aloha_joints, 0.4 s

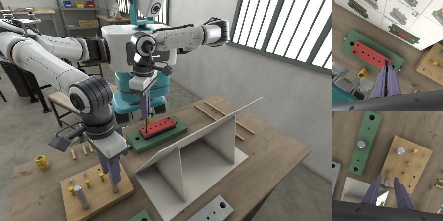R joints 118 39 -125 81 -66 78 103, 537 -277 111, 0 0 -100, -94 -34 0, 36. L joints 111 -5 -93 84 111 -87 -46, 366 -107 153, 0 0 -100, 72 -69 0, 4. Torso joints 309. Base. Camera 854 -282 539, -72 39 -58, 45 89 4
[1.929, -0.093, -1.631, 1.470, 1.933, -1.519, -0.795, 0.03, 2.058, 0.677, -2.175, 1.410, -1.148, 1.368, 1.796, 0.28, 0.309, 0.000, 0.000, 0.000]

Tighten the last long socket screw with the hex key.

[2.013, -0.097, -1.723, 1.471, 2.035, -1.432, 0.122, 0.00, 2.057, 0.677, -2.175, 1.410, -1.149, 1.365, 1.797, 0.28, 0.310, 0.000, 0.000, 0.000]
